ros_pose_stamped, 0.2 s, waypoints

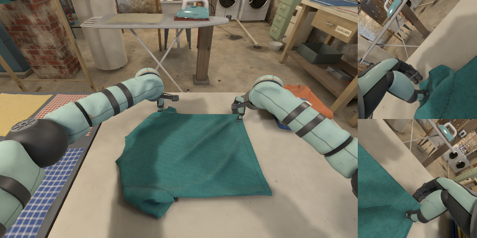R 699 -226 13, 0 0 -100, 100 1 0, 30, tips 12 18 104, 18 61 105, 3 61 105. L 742 74 13, 0 0 -100, -100 0 0, 24, tips 12 -22 104, 18 -58 106, 4 -58 105. Base. Head 0 28. Camera 225 -1 452, 72 0 -70, 0 -100 0
right_pose: {position: {x: 0.6988, y: -0.2261, z: 0.0132}, orientation: {x: -0.704, y: -0.711, z: -0.001, w: 0.001}}
right_gripper: {position: 0.0302}
right_thumb: {thumb_x: 0.0118, thumb_y: 0.0180, thumb_z: 0.1045}
right_index: {index_x: 0.0177, index_y: 0.0608, index_z: 0.1052}
right_middle: {middle_x: 0.0035, middle_y: 0.0608, middle_z: 0.1053}
left_pose: {position: {x: 0.7419, y: 0.0742, z: 0.0134}, orientation: {x: -0.707, y: 0.707, z: 0.000, w: 0.003}}
left_gripper: {position: 0.0236}
left_thumb: {thumb_x: 0.0124, thumb_y: -0.0216, thumb_z: 0.1042}
left_index: {index_x: 0.0178, index_y: -0.0579, index_z: 0.1058}
left_middle: {middle_x: 0.0037, middle_y: -0.0576, middle_z: 0.1049}
base: {forward: 0.0000, left: 0.0000, turn_left: 0.000}
head: {pan: 0.000, tilt: 0.497}

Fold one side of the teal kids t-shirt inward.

right_pose: {position: {x: 0.6991, y: -0.2261, z: 0.0106}, orientation: {x: -0.704, y: -0.711, z: -0.001, w: 0.002}}
right_gripper: {position: 0.0305}
right_thumb: {thumb_x: 0.0122, thumb_y: 0.0177, thumb_z: 0.1046}
right_index: {index_x: 0.0176, index_y: 0.0608, index_z: 0.1051}
right_middle: {middle_x: 0.0035, middle_y: 0.0609, middle_z: 0.1053}
left_pose: {position: {x: 0.7415, y: 0.0747, z: 0.0110}, orientation: {x: -0.707, y: 0.707, z: 0.000, w: 0.002}}
left_gripper: {position: 0.0239}
left_thumb: {thumb_x: 0.0126, thumb_y: -0.0213, thumb_z: 0.1043}
left_index: {index_x: 0.0175, index_y: -0.0582, index_z: 0.1051}
left_middle: {middle_x: 0.0037, middle_y: -0.0575, middle_z: 0.1049}
base: {forward: -0.0001, left: -0.0001, turn_left: 0.000}
